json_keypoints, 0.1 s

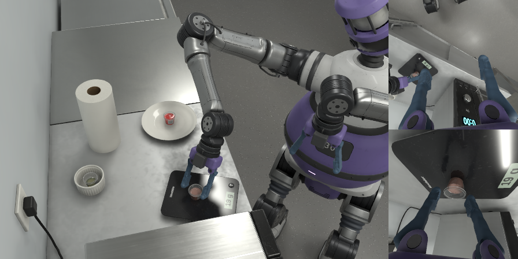R 567 -291 63, 50 -3 -87, 6 100 0, 53. L 445 -10 259, 0 0 -100, 0 100 0, 100. Camera 1167 77 1050, -59 -36 -72, -53 85 0
{"right": {"points": [507.2, -287.2, 167.0, 565.0, -327.2, 63.1, 569.4, -253.9, 63.2]}, "left": {"points": [445.0, -10.1, 378.7, 445.0, 50.0, 258.7, 444.9, -70.0, 258.7]}}

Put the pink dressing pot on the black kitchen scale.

{"right": {"points": [503.4, -287.1, 190.9, 560.1, -347.1, 87.0, 566.9, -233.8, 87.3]}}
